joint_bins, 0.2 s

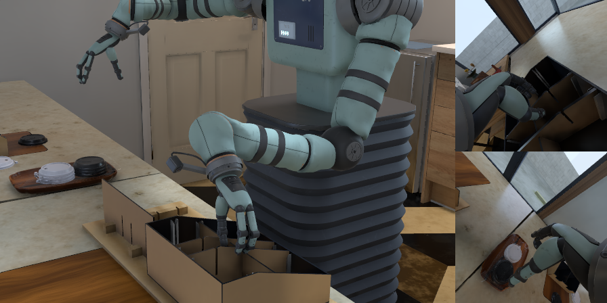R joints 24 81 -20 123 80 -80 70, 442 -345 277, 0 0 -100, 100 0 0, 81, tips 13 -10 103, 18 89 104, 3 90 105. L joints 24 7 0 89 9 -131 139, 476 351 109, 15 13 -98, 9 -99 -12, 34, tips 13 -15 104, 18 -62 105, 4 -62 105. Torso joints 318. Base. Camera 954 1116 556, -50 -81 -30, -85 52 0

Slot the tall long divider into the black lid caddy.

128 128 128 128 128 128 128 255 128 128 128 128 128 128 128 128 128 132 122 134 141 128 115 119 109 128 128 128 128 128 128 128 128 128 128 128 128 128
